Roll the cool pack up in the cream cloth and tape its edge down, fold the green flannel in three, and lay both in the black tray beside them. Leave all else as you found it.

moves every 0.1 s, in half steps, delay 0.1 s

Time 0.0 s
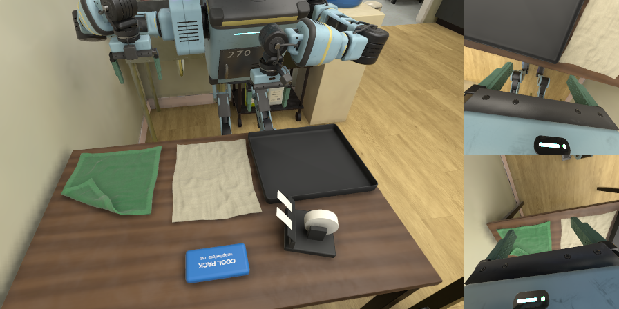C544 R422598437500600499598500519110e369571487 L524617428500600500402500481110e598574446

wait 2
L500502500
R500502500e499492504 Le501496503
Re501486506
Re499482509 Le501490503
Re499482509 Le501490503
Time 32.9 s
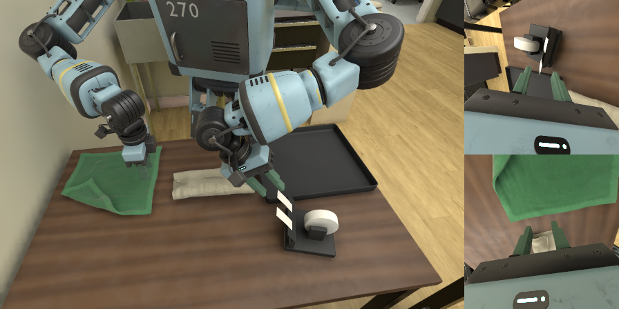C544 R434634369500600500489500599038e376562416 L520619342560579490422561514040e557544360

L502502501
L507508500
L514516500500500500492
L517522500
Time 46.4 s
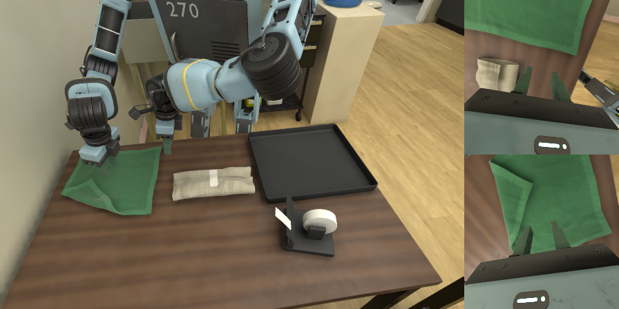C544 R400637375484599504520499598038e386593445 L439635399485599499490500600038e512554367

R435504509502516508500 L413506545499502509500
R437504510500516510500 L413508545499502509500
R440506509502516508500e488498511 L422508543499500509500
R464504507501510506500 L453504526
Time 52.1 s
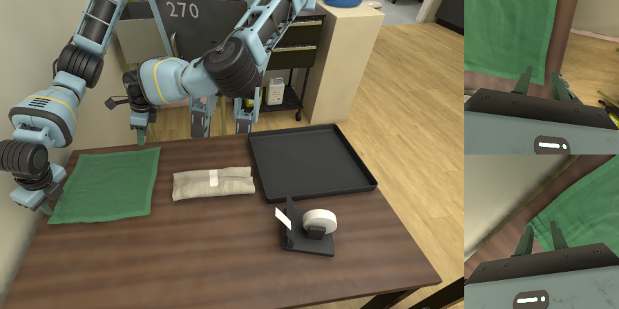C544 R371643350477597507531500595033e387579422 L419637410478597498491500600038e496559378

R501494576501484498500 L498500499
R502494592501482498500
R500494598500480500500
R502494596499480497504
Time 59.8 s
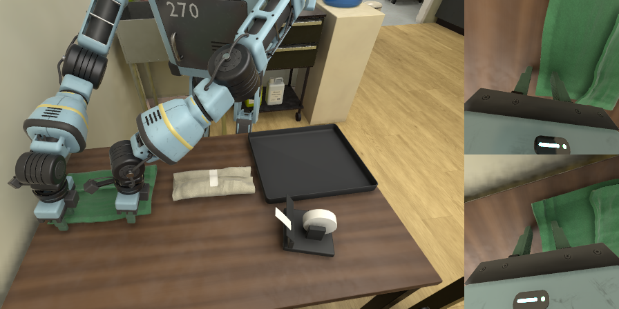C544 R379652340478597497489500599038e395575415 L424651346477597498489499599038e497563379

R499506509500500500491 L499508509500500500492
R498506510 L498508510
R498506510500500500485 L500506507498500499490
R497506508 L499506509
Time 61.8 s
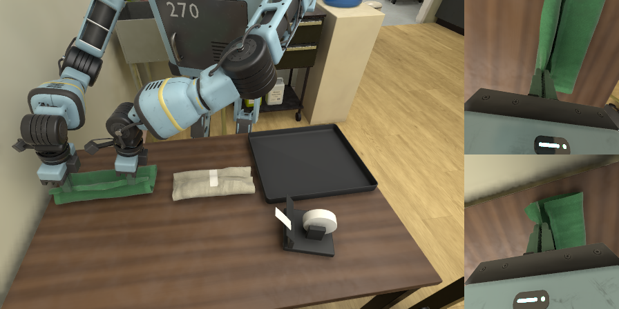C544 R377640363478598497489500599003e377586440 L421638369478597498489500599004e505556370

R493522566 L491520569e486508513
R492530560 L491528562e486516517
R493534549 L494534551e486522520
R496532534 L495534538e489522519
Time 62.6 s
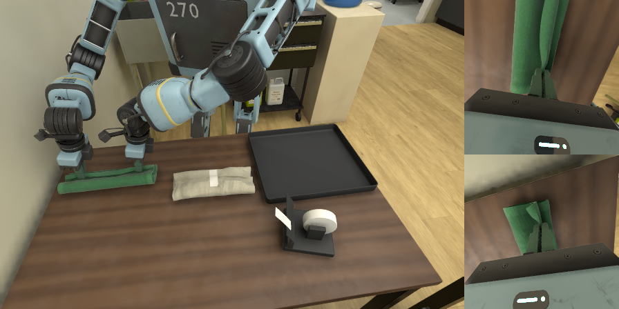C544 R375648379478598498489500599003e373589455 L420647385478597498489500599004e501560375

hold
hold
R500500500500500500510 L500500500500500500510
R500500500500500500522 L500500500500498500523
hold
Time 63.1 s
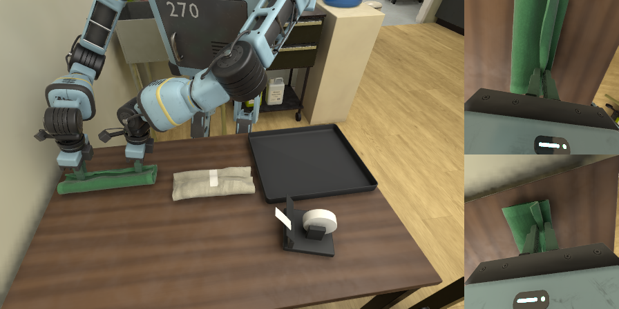C544 R375648379478598498489500599025e373589455 L420647385478597498489500599023e501560376

R500500500500500500504 L499498502500500500507
R499492504 L499490504
R500480507 L499478509
R499472509 L497470508
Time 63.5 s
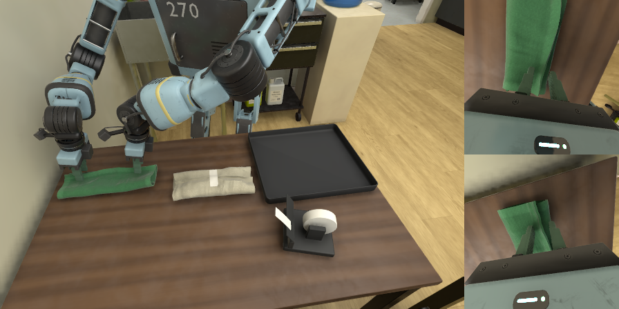C544 R375646380478598498489500599029e372589456 L419644386478597498489500599030e501559375

R500470507500500500538 L496470502500500500540
R506468495 L494470484502500501540
R515468479500500500540 L491470467502500501540
R522470469500500500540 L491474457500500500540
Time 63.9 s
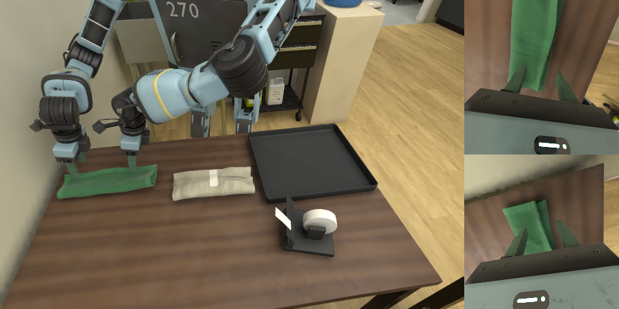C544 R376639378478598497489500599072e371588454 L418637383477597498489499599073e501556373

R522478469502500501537 L491478457500500500537
R513486477 L493486471
hold
hold
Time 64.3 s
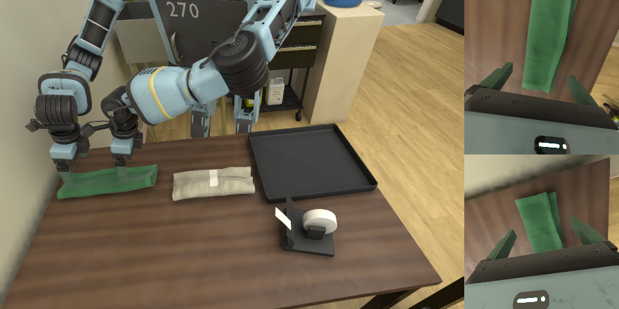C544 R379636374478597498489499599109e373587449 L417634377477597498489499599110e501554372

hold
hold
hold
R501530498 L499532504e492510509
R502560494 L500560507
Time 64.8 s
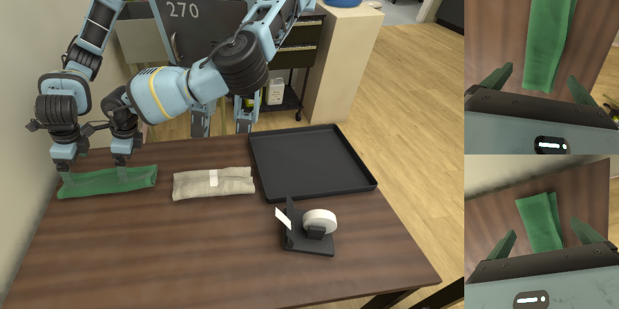C544 R379636373478597498489500599109e374588449 L416635377477597498489499599110e500555373

R502570497 L502568508
R502558497 L501558503
R502546501 L502546501
R500528500498500499497 L500530500498500499497
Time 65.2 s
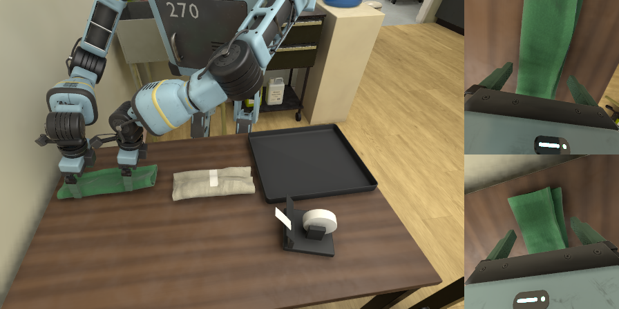C544 R380650373478597498489499599109e377590449 L417649379477597498489499599110e498563378

R500512500
R500504500500500500481 L500504500500500500481
hold
R500502500502500501490 L500500500500500500476
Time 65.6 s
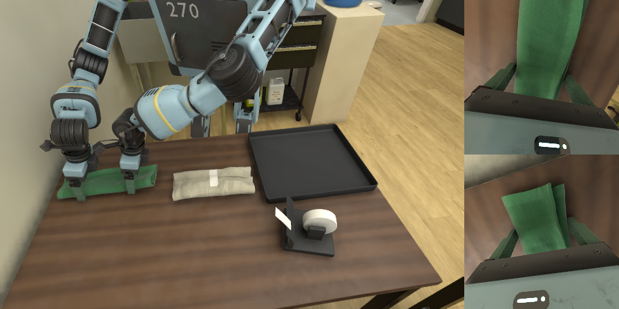C544 R380653373478598497489500599087e378590449 L416652379478597498489500599088e498563379

R499502502502500501490
R499502502500500500490 L500500500500500500490
R499502502500500500490 L500500500500500500490
R499502502503500499490 L500500500500500500490
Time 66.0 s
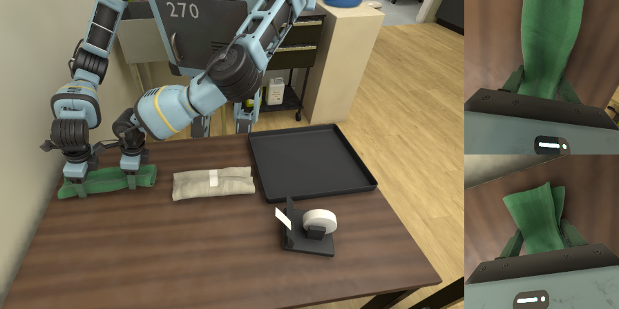C544 R380653372478597497489501599068e378590449 L416651379477597498489500599059e498563379

R499502502503500499490 L500500500500500500490
R499502502502500501490 L500500500500500500490
R501502503502500501490 L500500500500500500490
R501502503502500501490 L500500500500500500490
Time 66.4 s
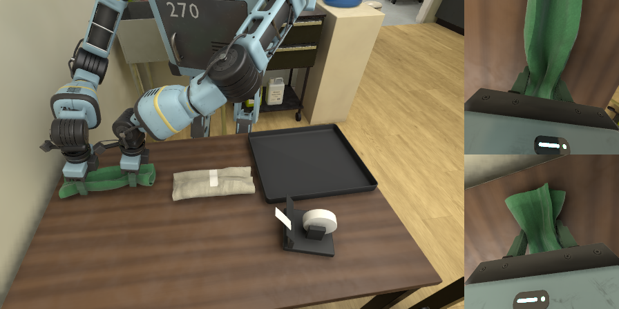C544 R380653372478597497489500599048e378590449 L416651379477597498489500599039e498563379

R499502502500500500490 L500500500500500500490
R499502502501500498490 L500500500500500500490
R499502502503500499490 L500500500500500500490
R499502502502500501490 L502500501500500500490
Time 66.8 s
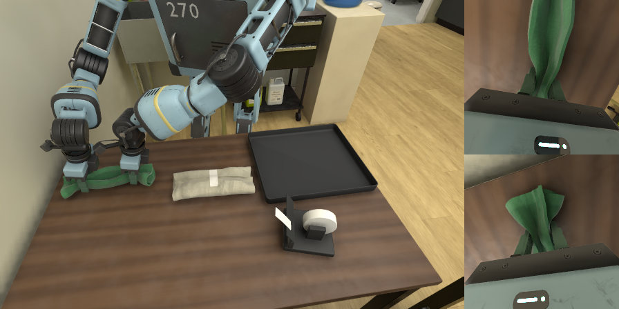C544 R380653373478598497489500599029e378590449 L416651379477597498489500599021e498563379

R499502502500500500490 L503502499500500500490
R497502501500500500490
R496502499500500500490
hold
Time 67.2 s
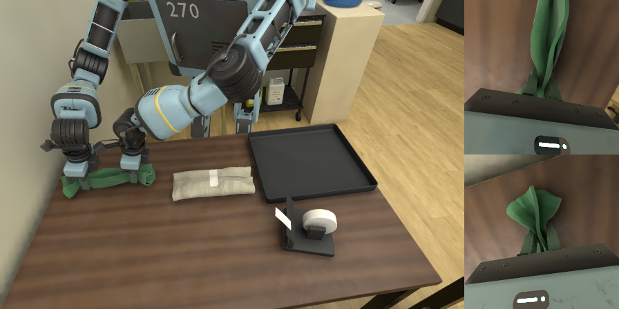C544 R380652373478598498489500599016e378590449 L416651379477597498489500599016e498563379

hold
L500502500501500498506
hold
hold
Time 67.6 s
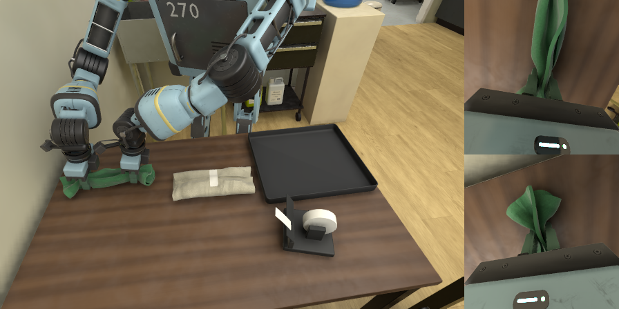C544 R380652373478598498489500599016e378590449 L416651379477597498489499599016e498564379

R496484499 L503484499
R496464499e496498502 L503462499
R496440499 L501440498
R497424498 L500424500e510452468
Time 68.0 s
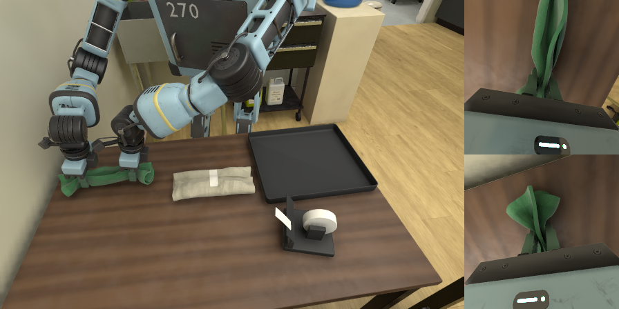C544 R380647373479598498489500599016e376590449 L416646379477597498489500599016e500560375

R497416498 L500416500e510446468
R496418499 L500420500e510452475
R496448499 L501452498
L502486501
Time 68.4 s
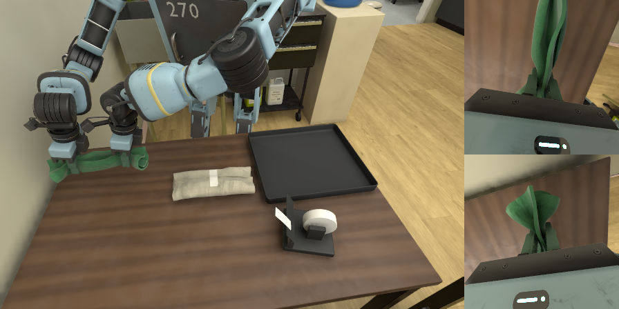C544 R380630373478598497489500599016e373587448 L416629378477597498489500599016e501550370

hold
R497498498499500502500 L500500500
hold
hold
B499500501
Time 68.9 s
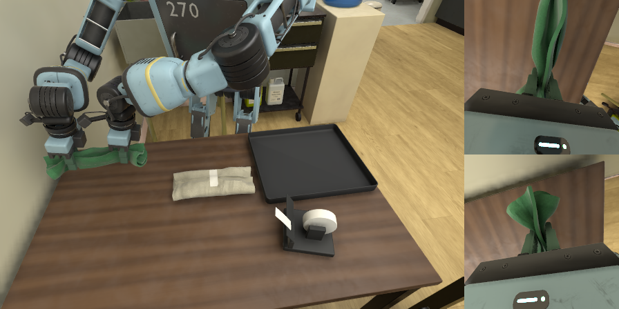C544 R380630373478598498489500599016e373587448 L416628379477597498489500599016e501550370

B498502506
B495505517
B492508529
B488512540
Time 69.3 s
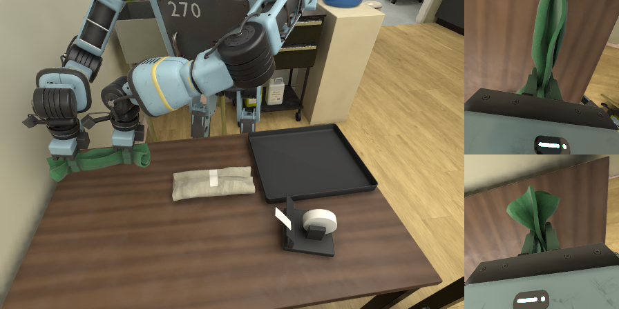C544 R387630369479598497484500599016e376587444 L423628377478597497484500599016e508550373

B485515550
B482516559
B479518567
B478519571
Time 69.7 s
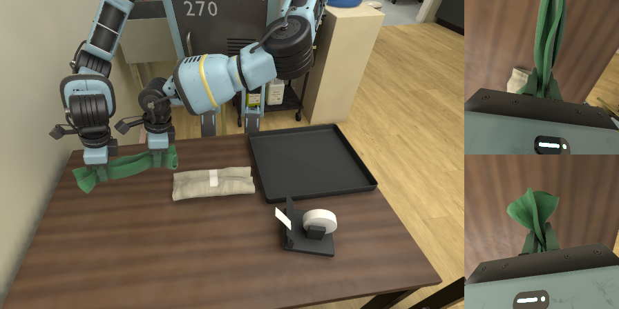C544 R414630360479598493467500595015e391587431 L448628374479597493467499595016e533550384

B478520574
R498498499 B477521575
B477521574
B478520573
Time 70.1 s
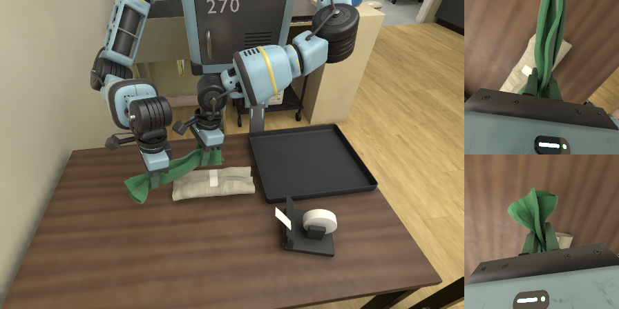C544 R451630355481598489447500585015e412587419 L481628376481597488447499585015e561550406

B479518568
B481517562
B484515554
B487512544
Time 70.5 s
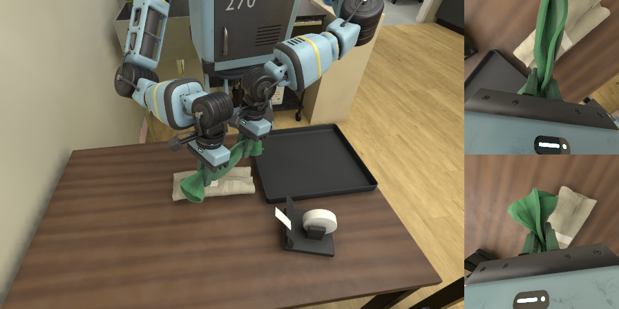C544 R482630357484597485431500573015e431587412 L508628384483597485431499573015e580550429

B490509534
B494506522
B497503511
hold
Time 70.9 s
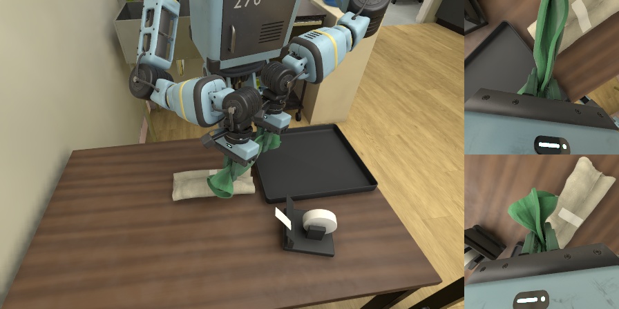C544 R494630360485597484426500567015e439587411 L517628388484597484426499567015e586550438

hold
hold
hold
hold
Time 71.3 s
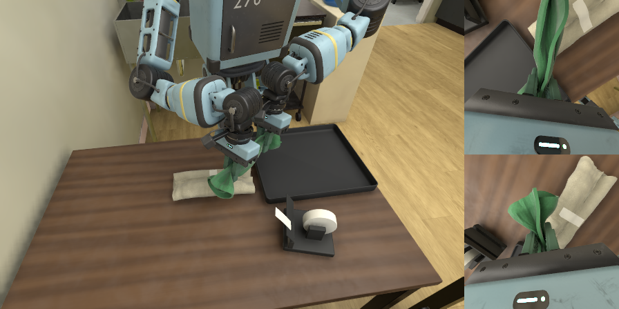C544 R494630359485598484426500568015e439587411 L517628388484597484426500567015e586550438

R500500500500500500500 L500500500500500500500
hold
hold
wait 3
R523500509500510500500 L536500498500510500500
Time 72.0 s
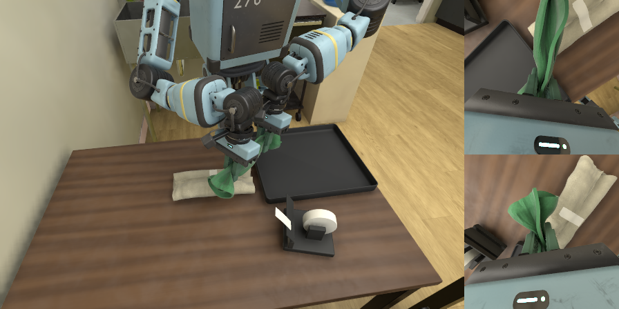C544 R494630359485598484427500568015e439587411 L517628388484597484426499568015e586550438

R549502517500522500500 L570502497500522500500
R560500522499526502500 L588502495500526500500
R558500521499526502500 L586502496500528500500
R556500522500528500500 L580502497500528500500
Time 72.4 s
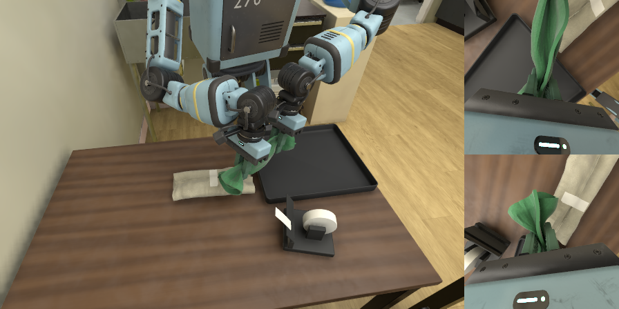C544 R504630363483598486438500578015e451589411 L532629387482597486438500578015e599549442

R557502523500528500500 L578502496501528498500
R558502521500528500500 L579502494501528498500e540490516
R559502524500528500500 L581502493501528498500e537490516
R561502525499528502500 L581502493500528500500e535496519
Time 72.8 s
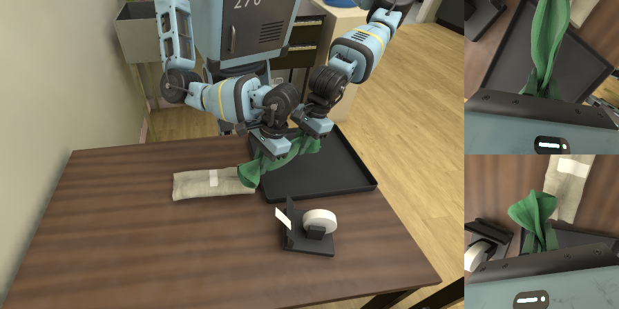C544 R517631368481598490456500590015e465590413 L549629386480597490455499589015e609548446

R561500525499528502500 L578502496500528500500e531498519
R562500526500528500500 L578504496501530498500
R562502526500528500500 L577504495501530498500
R563502524500528500500 L576502492500528500500
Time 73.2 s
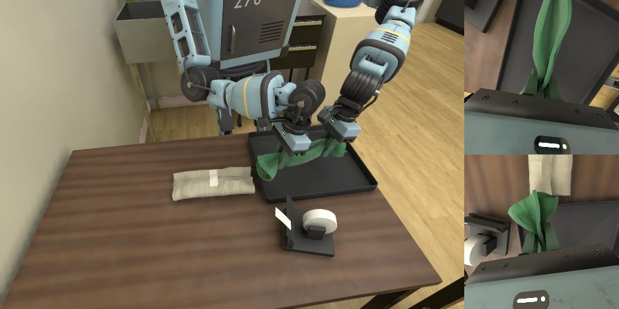C544 R531631373479598495475500597015e480588416 L566630384478597495475499597015e614548449

R557502523500526500500 L571502493500526500500
R534500514500516500500 L541502497
R509500504 L516500499499506497500
hold
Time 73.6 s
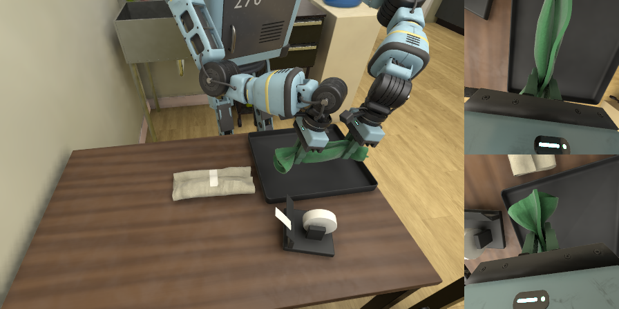C544 R541631377478598498490500599015e488585418 L578630383477597498489499599015e616549451

R496502499
hold
hold
hold
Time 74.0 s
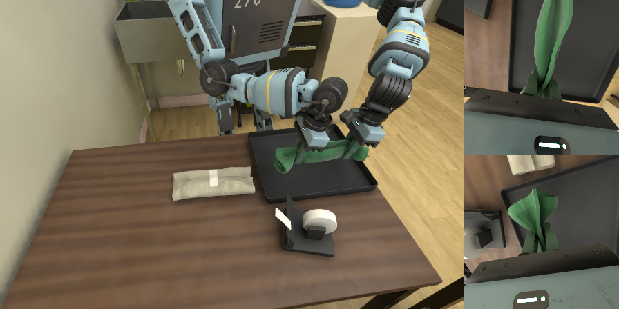C544 R541631377479598498490500599015e488586418 L578630383477597498490499599015e616549451

hold
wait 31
R494520501499502502500 L498518503500502500500
R493540503 L495538504
R492554504 L495552504
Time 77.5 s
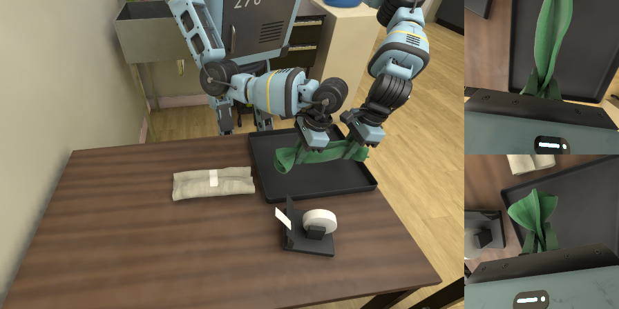C544 R541634377478598498491500600015e488586419 L577632383477597498490499600015e614551451

R494556501 L498554503
R496558499 L499558502e473528496
R496558499 L499556502e470526494
R496548499 L500546500
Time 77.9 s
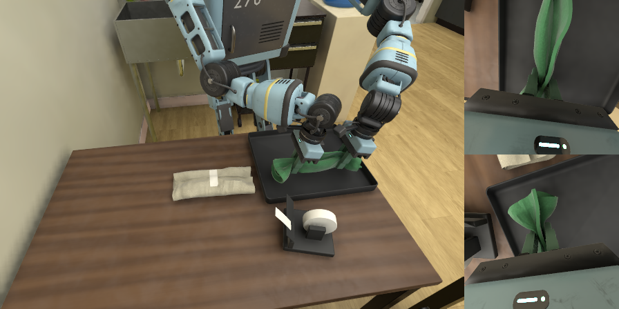C544 R540646378478597498491500600015e488587420 L577645383477597498490499599015e608558450

R498532499500500500510 L502530501500502500510
R498518499500500500508 L502516501500502500508
R497508501501500498523 L500504500500500500527
R497504501
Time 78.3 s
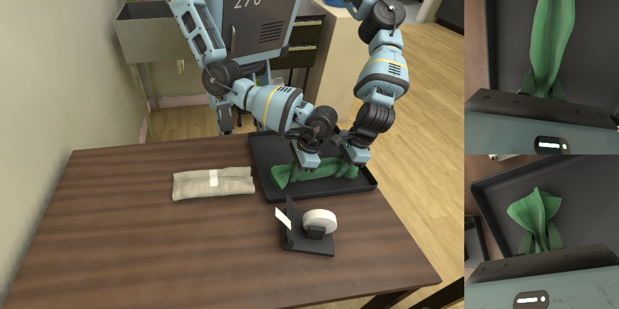C544 R540651378478597497491500600026e489587421 L577650383477597498491499600023e606560450

R498502499500500500533 L500502500500500500539
hold
R500500500500500500529 L500500500500500500532
hold
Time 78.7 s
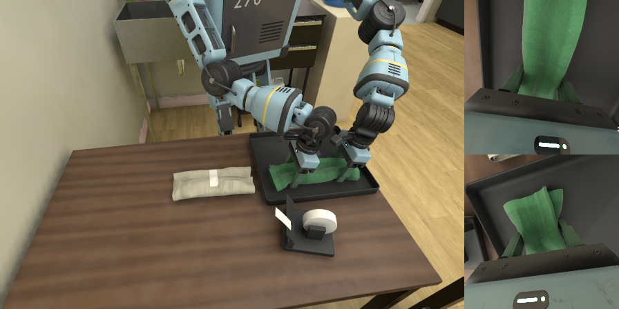C544 R540652378478598498491500600073e489587421 L577650383477597498490500600073e606560450

R500498500500500500513 L498498499501500498513
R500482500 L498482499
R500464500 L498464499
R500450500 L501450498
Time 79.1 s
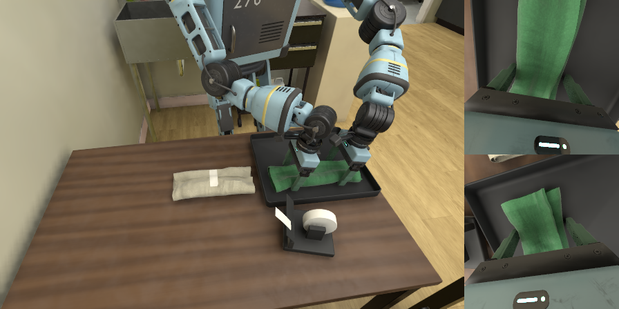C544 R540649378478598498491500600093e488587420 L577648383478598499490499600093e608558450

R500448500500500500478 L500448500499500502478
R498466499 L501464498
R498488499500500500460 L500486500500500500461
R500498500500500500471
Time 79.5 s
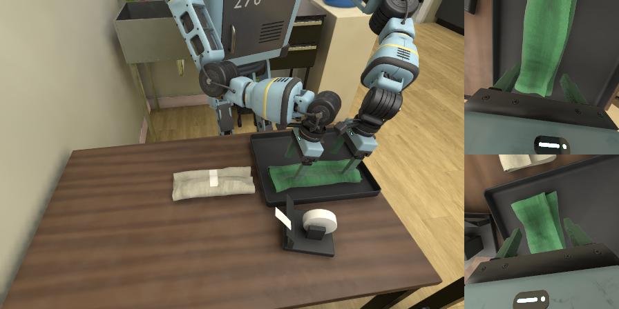C544 R540640378478598497491500600070e487587420 L577639383477597498490500600066e613554451

R500500500500500500464 L500502500500500500469
R500512500 L502514501
R500528500502500501489 L502526501500500500489
R502534501 L500532500
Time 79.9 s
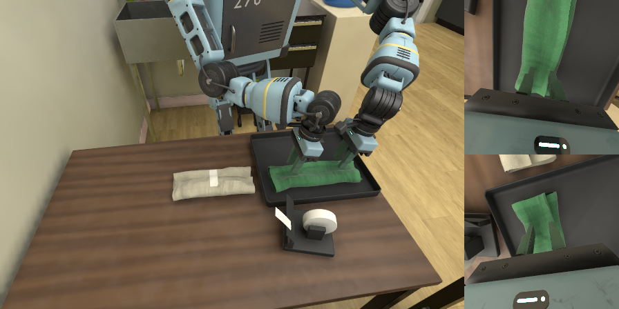C544 R540642378478598498491500600024e487587420 L577641383477597498490500600024e611556451

R501530498 L498530499
R500524500 L499526502
R500516500 L500518500
R500508500
